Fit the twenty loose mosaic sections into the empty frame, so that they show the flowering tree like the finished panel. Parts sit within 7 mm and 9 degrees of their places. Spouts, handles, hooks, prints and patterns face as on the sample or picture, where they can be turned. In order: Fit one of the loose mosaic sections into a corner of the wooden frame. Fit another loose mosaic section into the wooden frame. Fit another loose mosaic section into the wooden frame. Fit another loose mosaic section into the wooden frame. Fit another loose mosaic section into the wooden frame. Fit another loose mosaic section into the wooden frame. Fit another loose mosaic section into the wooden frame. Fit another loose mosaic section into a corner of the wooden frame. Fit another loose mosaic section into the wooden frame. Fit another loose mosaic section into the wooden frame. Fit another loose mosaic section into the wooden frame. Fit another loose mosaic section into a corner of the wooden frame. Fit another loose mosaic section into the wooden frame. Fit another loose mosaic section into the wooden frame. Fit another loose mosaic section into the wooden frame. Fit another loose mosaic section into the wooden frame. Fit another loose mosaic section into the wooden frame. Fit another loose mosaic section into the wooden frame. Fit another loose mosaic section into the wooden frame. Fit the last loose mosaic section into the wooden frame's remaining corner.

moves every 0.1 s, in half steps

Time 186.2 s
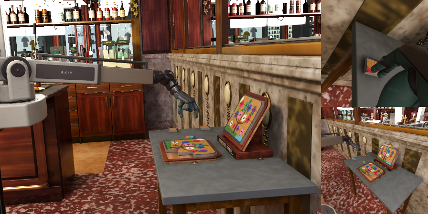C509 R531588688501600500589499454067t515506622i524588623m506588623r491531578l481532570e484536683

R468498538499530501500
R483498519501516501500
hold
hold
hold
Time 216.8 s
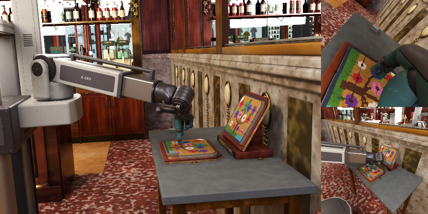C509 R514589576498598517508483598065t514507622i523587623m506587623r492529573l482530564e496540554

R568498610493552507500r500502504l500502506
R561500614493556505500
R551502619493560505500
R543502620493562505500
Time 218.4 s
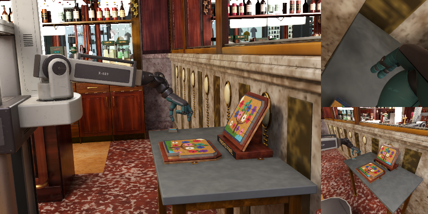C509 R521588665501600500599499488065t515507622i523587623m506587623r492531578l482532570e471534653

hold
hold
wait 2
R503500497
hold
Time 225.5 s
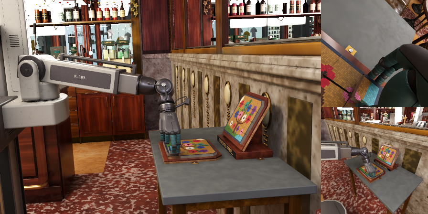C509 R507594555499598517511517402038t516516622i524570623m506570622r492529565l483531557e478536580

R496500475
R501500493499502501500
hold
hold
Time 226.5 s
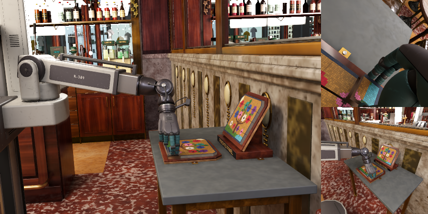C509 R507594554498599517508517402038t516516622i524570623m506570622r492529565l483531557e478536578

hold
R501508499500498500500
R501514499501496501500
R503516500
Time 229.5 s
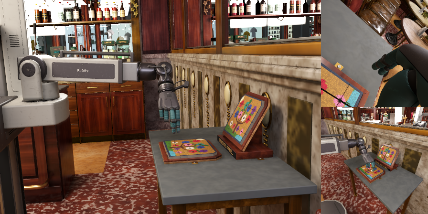C509 R508575560500600500510500401080t515499622i524594622m507595623r492532578l482532570e477523590

hold
hold
hold
hold
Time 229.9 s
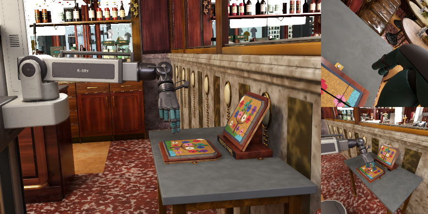C509 R508575560500600500510500401080t515499622i524594622m507595623r492532578l482532571e477523590

done
